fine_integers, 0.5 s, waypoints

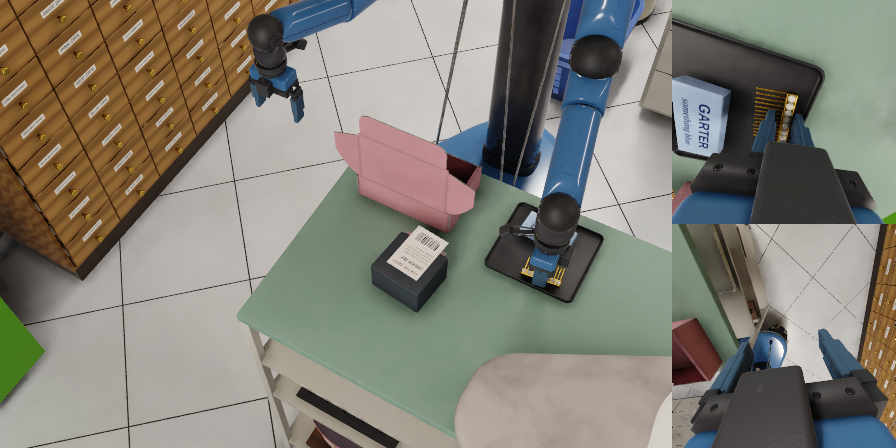R 547 -341 971, 0 0 -100, 0 -100 0, 94. L 587 331 840, 0 0 -100, 100 10 0, 25. Base. Camera 1505 512 2324, -45 -35 -82, -52 85 -7
54685,-34097,97143,31415,0,-6,9400,58748,33075,84031,21075,23269,-28,2478,0,0,0

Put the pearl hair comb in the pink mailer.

54680,-34088,97137,31416,0,-3,9400,58751,33097,83941,21074,23268,-26,1978,39,-8,-7
